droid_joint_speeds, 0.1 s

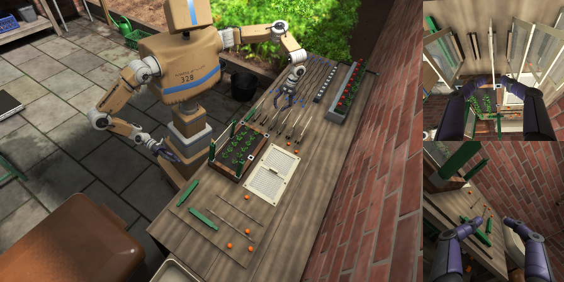R joints 4 66 -84 112 72 6 83, 362 -342 145, 97 25 0, 16 -60 78, 38, tips 0 -28 146, 0 27 147. L joints 111 49 -124 80 -59 30 -40, 460 355 179, 9 -33 -94, 97 25 0, 23, tips 0 20 146, 0 -19 147. Torso joints 557. Base. Camera 903 -611 1073, -45 42 -79, 64 76 4

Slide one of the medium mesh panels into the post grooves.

[0.00, 0.00, 0.00, 0.00, 0.00, 0.00, 0.00, 0.70, 0.000, 0.000, 0.000, 0.000, 0.000, 0.000, -0.26, 0.03, 0.02, 0.03, 0.20, -0.16, 0.01, 0.82, 0.000, 0.000, 0.000, 0.000, 0.000, 0.000, 0.000, 0.000, 0.000, 0.00]
